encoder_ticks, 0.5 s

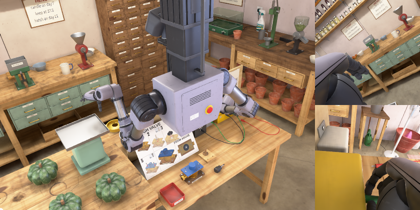R joints -19 39 79 0 -61 135, 294 -660 825, 37 -6 -93, -41 -91 -10, 0, tips 10 39 106, 22 57 109, 5 45 62, -12 43 56, -28 40 51. L joints 23 3 132 -9 -97 8, 515 314 1219, 35 7 -93, -91 -22 -35, 96, tips 15 12 123, 26 -105 124, 5 -106 125, -16 -106 122, -40 -102 103. Torso joints 576. Base. Camera -861 670 2066, 72 -42 -55, -54 -84 -8
1835,2493,2943,2053,1357,3582,0,10,39,106,22,57,109,5,45,62,-12,43,56,-28,40,51,2307,2079,3547,1948,939,2141,96,15,12,123,26,-105,124,5,-106,125,-16,-106,122,-40,-102,103,576,0,0,2048

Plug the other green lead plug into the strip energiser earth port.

1853,2490,2944,2051,1351,3569,0,18,59,95,20,34,94,5,45,62,-12,43,56,-28,40,51,2309,2080,3545,1949,940,2142,96,15,12,123,26,-105,124,5,-106,125,-16,-106,122,-40,-102,103,576,0,0,2049
